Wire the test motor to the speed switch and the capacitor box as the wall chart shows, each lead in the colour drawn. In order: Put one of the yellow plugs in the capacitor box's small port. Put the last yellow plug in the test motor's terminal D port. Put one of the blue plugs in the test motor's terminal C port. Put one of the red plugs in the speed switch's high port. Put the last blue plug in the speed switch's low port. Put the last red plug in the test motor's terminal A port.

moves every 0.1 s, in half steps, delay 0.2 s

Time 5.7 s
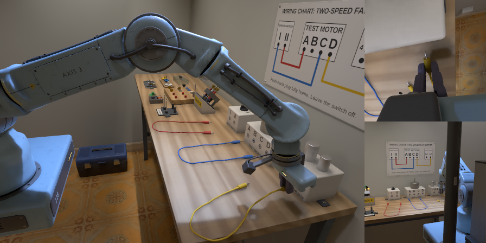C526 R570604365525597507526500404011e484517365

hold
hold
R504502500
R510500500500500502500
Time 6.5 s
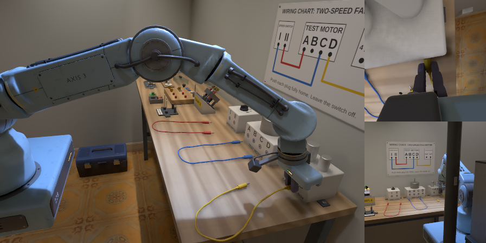C526 R574604366524597506525500403011e486523366

R522500508
R524500508
hold
hold
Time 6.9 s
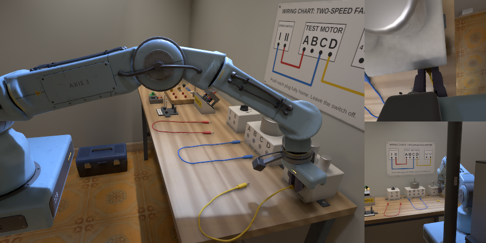C526 R576604366523597506525500403011e487527366

R504500502
R496500500
hold
hold
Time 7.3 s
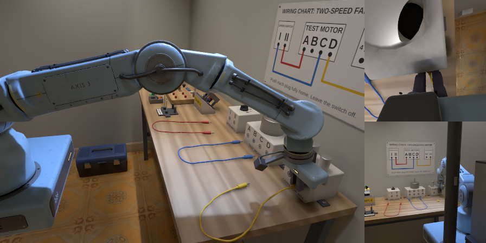C526 R577604366524597506525500403011e488529366

hold
R496500500500500500510
hold
hold
R500498500
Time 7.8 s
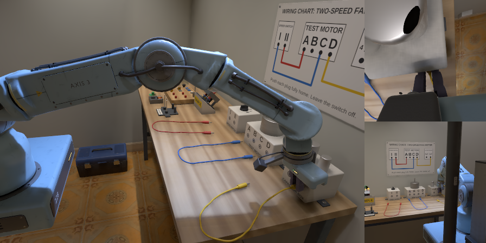C526 R576604367525597506525500403015e487527366

R498492500
R496480502
R486464504500498500500
R470454506500494500500
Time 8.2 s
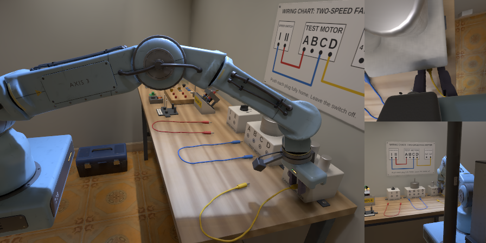C526 R576603366525597506525500403021e487525367

R452460510500490500500
R430484514500486500500
R418504518500484500500
R414510518500484500500
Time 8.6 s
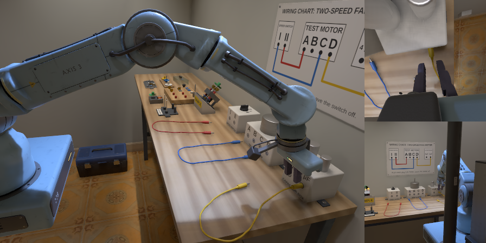C526 R568595368525597507530500405021e480509367

R416512518500482502500
R418512518500484502500
R432510514500486500500
R448508510502490500500
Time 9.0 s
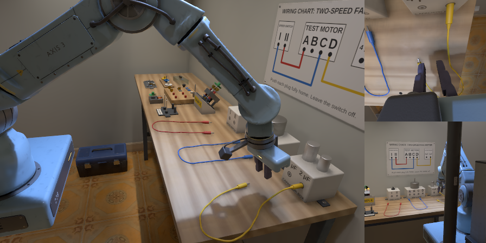C526 R549597373523597511543500410021e473497365

R466506506500494500500
R486502504
hold
hold
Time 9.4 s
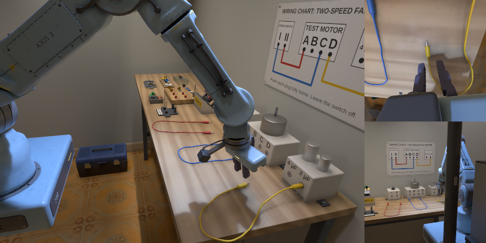C526 R539599375523597512548499412021e470493364

hold
R506514502502504502500
R512530504502508502500
R514544506500512500500
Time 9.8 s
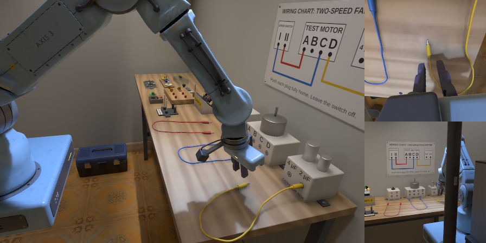C526 R539599375523597512548499412021e470493364

R512550508500512500500
R512544504500508500500
R508534502
R502522502
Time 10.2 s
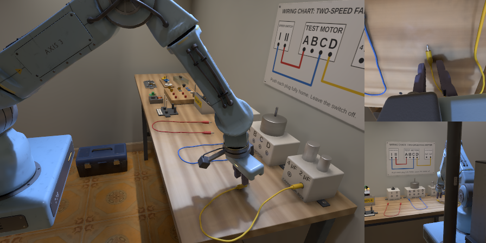C526 R542609376523597511541501409021e476501367

R502512502
hold
hold
R500500500500500500479
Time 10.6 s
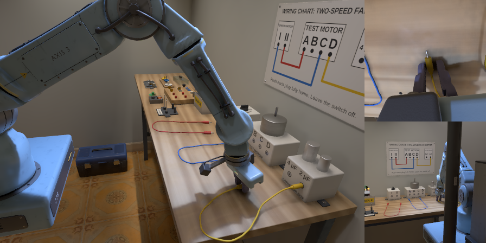C526 R543613377523597511540500408021e477503367

hold
hold
hold
hold
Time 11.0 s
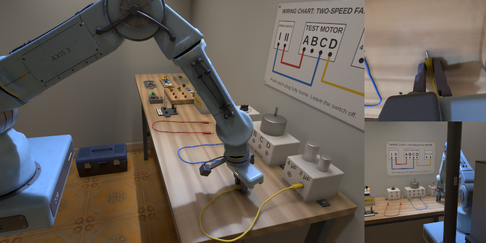C526 R543613377523597511540500408012e477504367

hold
hold
hold
R504484508
R512468518
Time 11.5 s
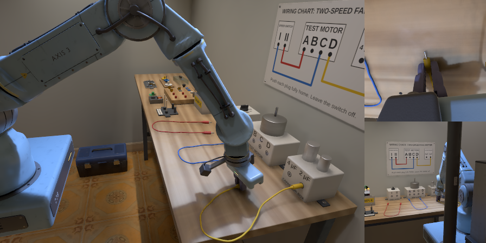C526 R543613377523597511540500408011e477504367

R522458536500506500500
R532462556500512500500
R540476574500514500500
R546494582500514500500
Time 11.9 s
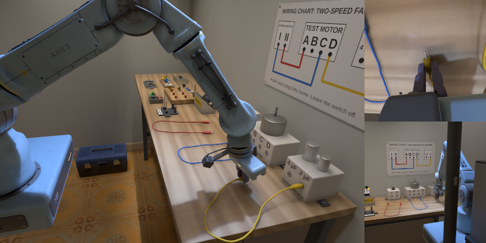C526 R545607381523597510538501408011e476502371

R548502576500514500500
R546502566500512500500
R536500544
R526500526500504498500
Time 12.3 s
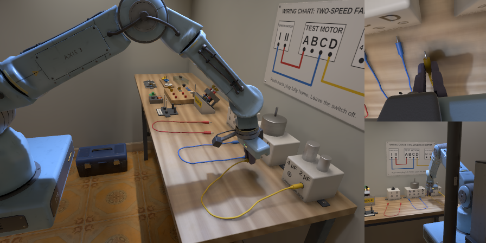C526 R555604397524597508528501404011e477508385

R516500510
hold
hold
hold
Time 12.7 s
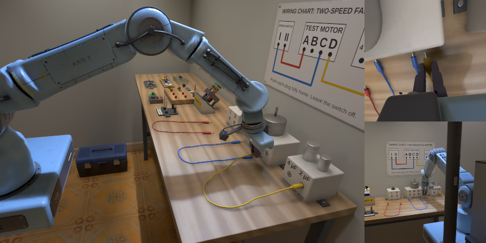C526 R561605404525597507524500403011e479515390

R504498502498500502500
R510498504
R514500506
R516502504
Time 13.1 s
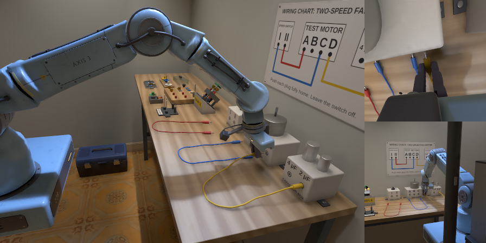C526 R562604404524597506524500403011e479517391

R518500504
R520500506
R520500506
R520500506
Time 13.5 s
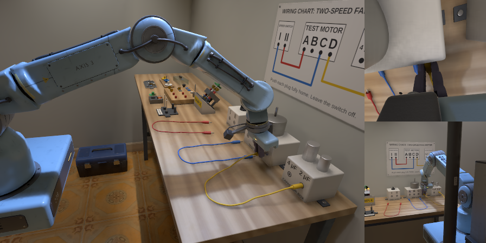C526 R566604405524597506524500403011e481521391

R518500506
hold
R504498502
R498498500
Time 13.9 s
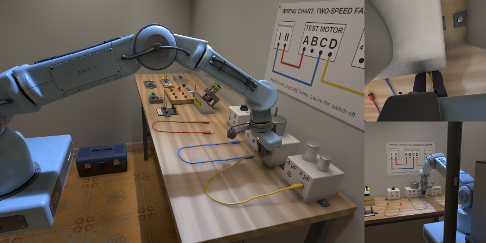C526 R567604405523597505524500403011e482524391

R496498500
hold
hold
R500500500
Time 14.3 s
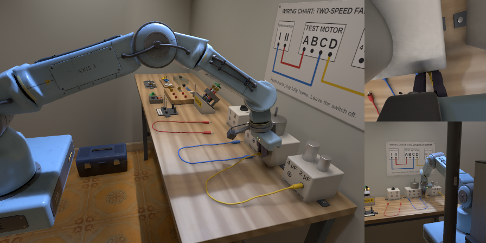C526 R567604405524597506524500403011e481522391

hold
hold
hold
R498500500500500500510
hold
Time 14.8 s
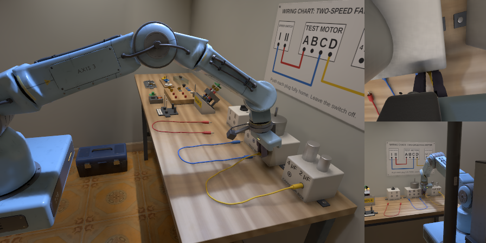C526 R567604405524597506524500403011e481522391

hold
hold
R500498500
R498490500
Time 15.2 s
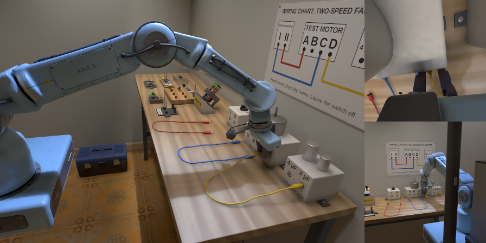C526 R567605405524597506524500403021e481522391

R494476500
R484462506
R474456512500502500500
R464472522500504500500
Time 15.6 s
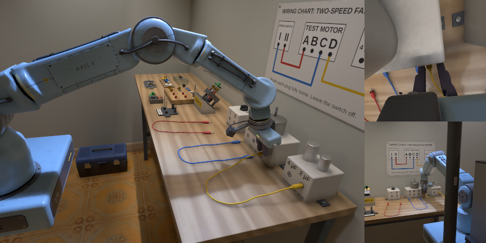C526 R565600406524597506524500403021e480517391

R454500530500504500500
R458514530500504500500
R468512524500504500500
R482508512
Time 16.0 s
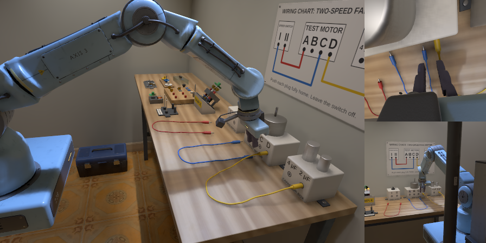C526 R556598412525597505521500402021e474509396

hold
R500500500
hold
hold
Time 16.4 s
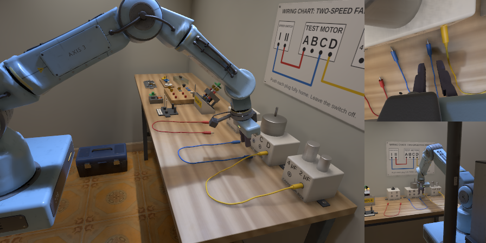C526 R554599413525597505520500402021e473508397

R506512500
R512528500
R514542500500502498500
R516550500
R514546502
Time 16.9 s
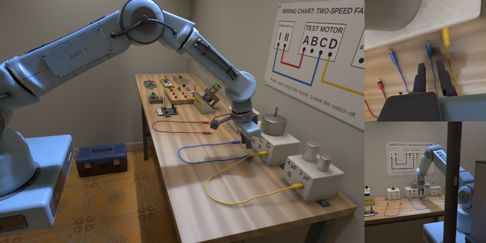C526 R555601413525597505521500402021e474511397

R510538500
R504524500
R502514500
hold
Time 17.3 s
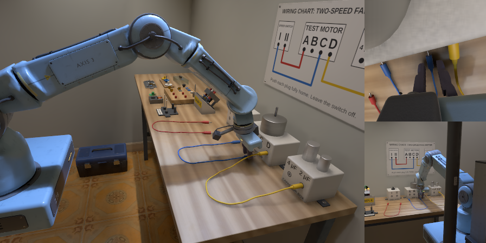C526 R558612413525597505520500402021e478520398

hold
R500500500500500500479
hold
hold
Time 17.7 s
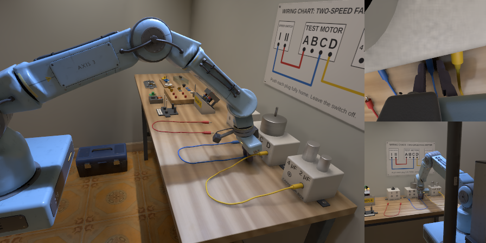C526 R559613413526597505520500402021e478520398

hold
hold
hold
hold
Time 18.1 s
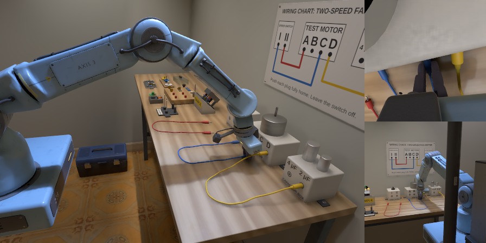C526 R559613413525597505520500402011e478520398

hold
R500484500
R500466500
R500446500
R500440500500498500500
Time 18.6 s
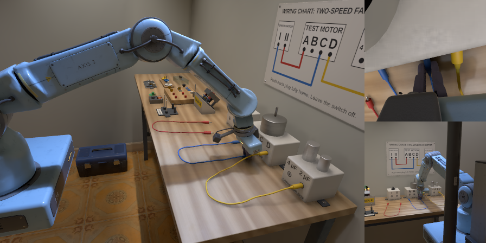C526 R559611413526597505520500402011e477518398

R500460500500494500500
R500492500502492500500
R502516500
R504520502500498500500
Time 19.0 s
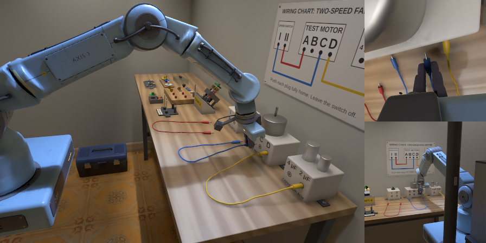C526 R558601413526597506523500403011e476513396

R504514504
R502506500
hold
hold
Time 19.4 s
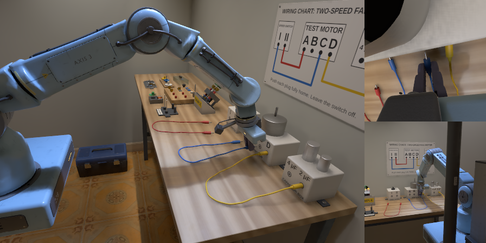C526 R559604414525597507524500403011e477515396

R506498504500498502500
R510498504
R514500504
R516502504
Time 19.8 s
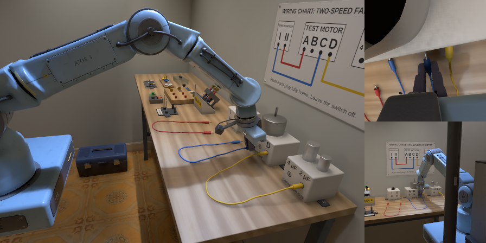C526 R560604414525597507525500403011e478517396

R518502504
R520500506500500500500
R522500508
R520500508
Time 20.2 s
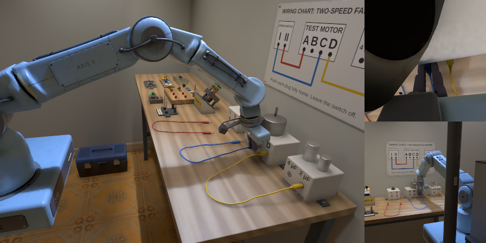C526 R563604415524597506525500403011e479521396

R518500506
hold
R504498502
R496498502
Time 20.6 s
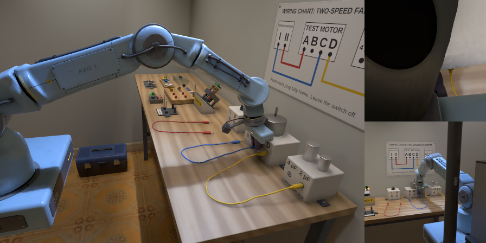C526 R565604415524597506525500403011e480524396

R494498502
hold
hold
R500500500500500500500
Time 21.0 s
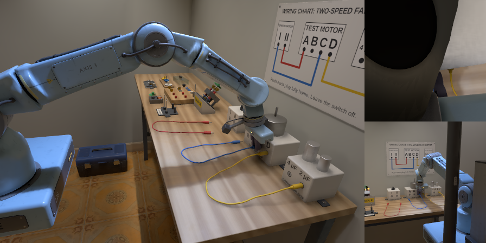C526 R565604415525597506525500403011e480522396

hold
hold
hold
R498500500500500500510
hold
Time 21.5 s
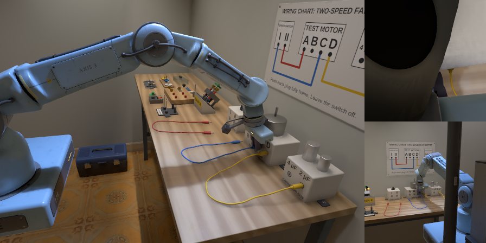C526 R565604415525597506525500403011e480522396

hold
hold
R500498500
R496486500
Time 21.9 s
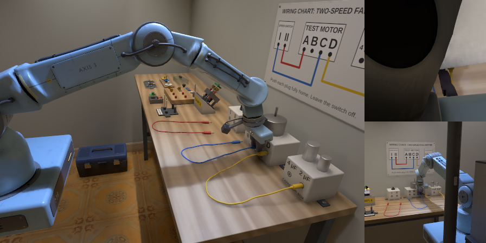C526 R565604415525597506525500403021e480522396

R490468502
R476456514500502500500
R460452530500508500500
R446470552500512498500
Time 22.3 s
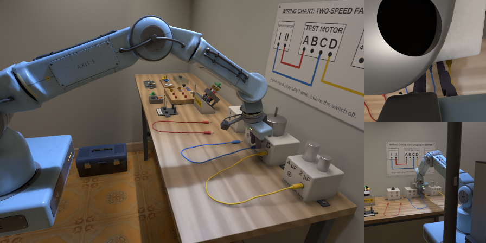C526 R562599416525597506524500403021e477516397

R434494566500512496500
R426508574500514496500
R426506574500514496500
R426508576500514496500
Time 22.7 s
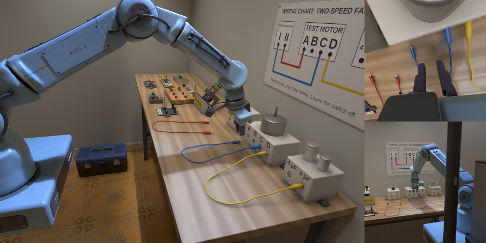C526 R548595430527596504515500401021e466507408

R428508574500514496500
R428510574500514496500
R432508568500512496500
R444506556500510498500
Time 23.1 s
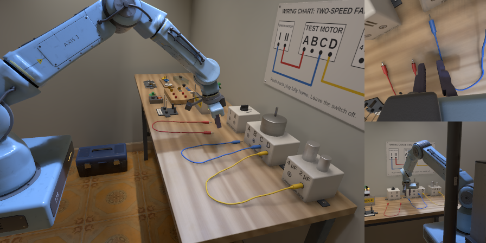C526 R532597446531595501504500400021e453504422

R460504542500508498500
R478504524
R492502508500502500500
hold
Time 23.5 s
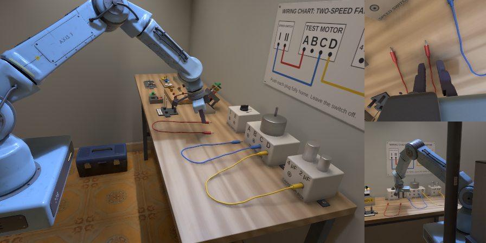C526 R523598456532595499498500400021e445504430

hold
R508514500
R516530500
R522546500500502500500
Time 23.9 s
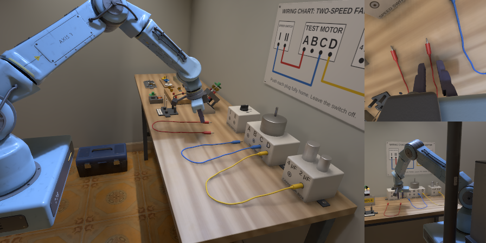C526 R523599456532595499497500400021e445504430

R522550498
R516546498
R510536498
R506522500
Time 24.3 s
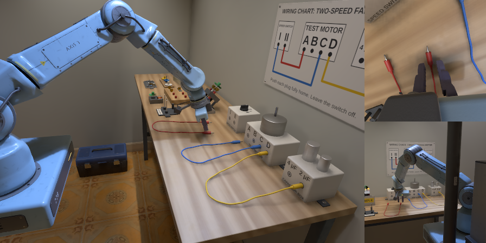C526 R528610455532595499496500400021e451513432

R504512500
R502506500
R500502500
hold
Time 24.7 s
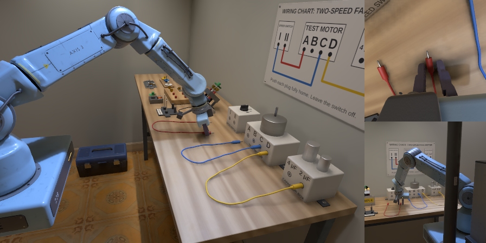C526 R529613456532595499496500400021e452516432

R500500500500500500479
hold
hold
hold
hold
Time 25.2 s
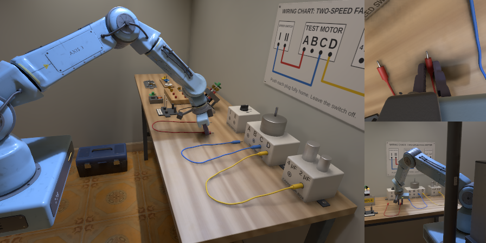C526 R529613456532595499496500400012e452516432

hold
hold
hold
R506486502
R516470504500498500500
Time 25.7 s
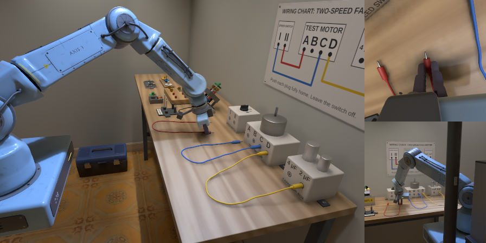C526 R529613456532595499496500400011e452516432

R536460508500486500500
R552460514500472500500
R562474518500466500500
R564494518502470500500
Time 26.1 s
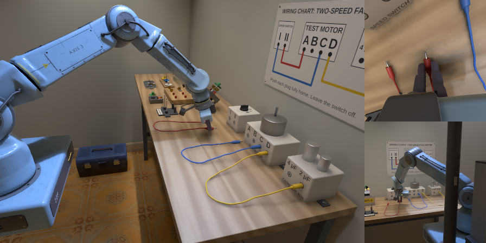C526 R533608457532595500501500400011e454515430

R550504514502478500500
R534502510500488500500
R516498506
R504500502500498500500
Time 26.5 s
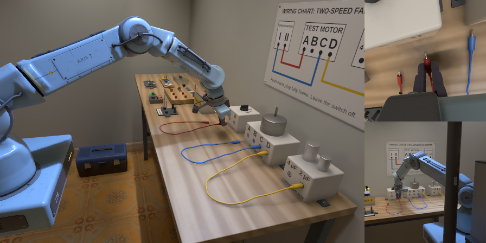C526 R547605460531595508523500403011e465523423

hold
hold
R506500502
R512498504
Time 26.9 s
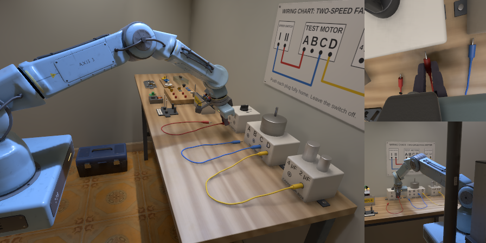C526 R548604460531595508525500403011e465524423

R516500504
R516502504
R518502504
R520500506
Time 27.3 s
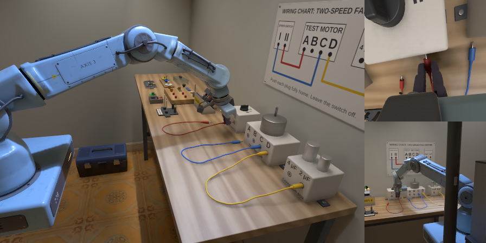C526 R550604461531595508525500403011e467528422

R522500506
R522500508
R520500506502498498500
hold
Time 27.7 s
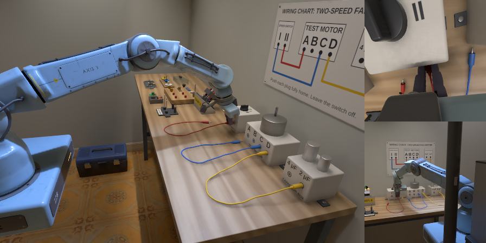C526 R553604462530595507524500403011e469534422

R504500502
R498500502
R496500500
hold
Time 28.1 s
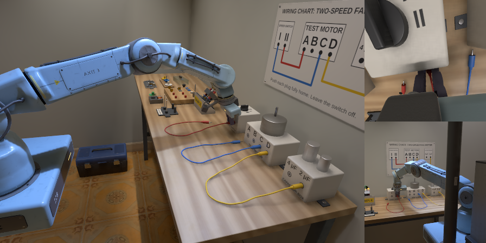C526 R554604462530595508524500403011e469533422

hold
R496500500500500500510
hold
hold
